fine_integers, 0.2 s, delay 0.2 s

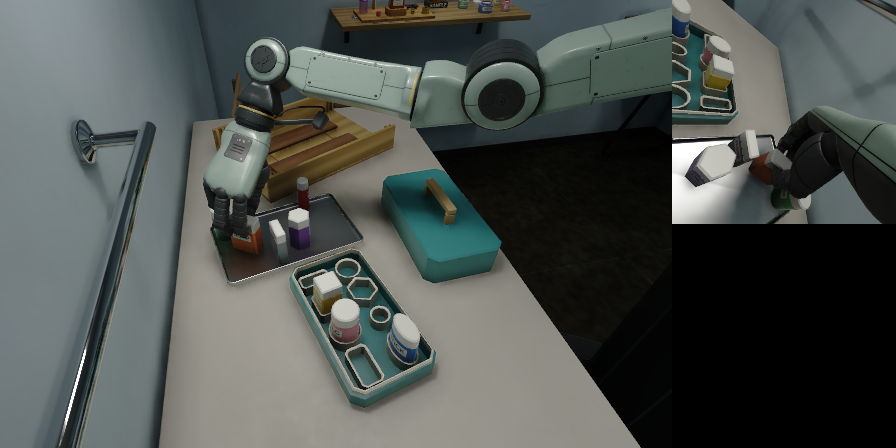R 809 -212 79, 15 -9 -98, 50 87 0, 19, tips 19 35 148, 30 74 150, 7 73 149, -13 50 70. Base. Camera 739 336 553, -13 -73 -67, -99 17 0
80940,-21241,7883,7642,28733,-685,1900,1915,3534,14804,3031,7352,14991,741,7336,14917,-1343,4954,6991,0,0,0

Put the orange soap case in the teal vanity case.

80980,-21185,11449,7641,28728,-686,430,2158,6032,13990,2851,6172,14591,694,6159,14419,-1345,5223,6733,-22,0,1
